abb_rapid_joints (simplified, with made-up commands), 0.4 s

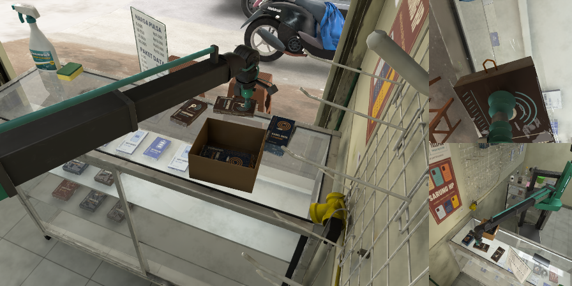R joints 43 88 246 279 -1 -79 -117, 808 -708 972, 12 -12 -99, -95 27 -15, 0. Torso joints 691. Camera -67 -646 1607, 73 4 -68, 7 -100 2
MoveAbsJ [42.9,88.4,245.6,278.9,-0.6,-78.6,-116.7], v10, fine, tool0;
g_MoveTo 0.0;
Set_torso [690.6];

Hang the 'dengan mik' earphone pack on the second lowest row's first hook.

MoveAbsJ [43.0,93.2,212.8,245.1,-5.2,-72.7,-114.7], v400, fine, tool0;
